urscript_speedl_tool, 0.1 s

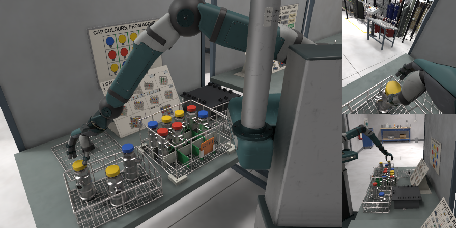R -351 517 694, -22 93 -29, -81 0 59, 53, tips 15 13 124, 24 81 126, 7 81 125. Base. Camera 1443, -3 46 89, 100 6 0

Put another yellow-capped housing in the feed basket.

speedl(in_tool([-0.025, -0.004, 0.052, 0.03, -0.04, 0.01]), a=5)
rq_move(134)
set_thumb([0.000, 0.000, 0.000])
set_index([0.000, -0.017, 0.000])
set_middle([0.000, -0.021, 0.001])
set_base([0.000, 0.000, 0.00])
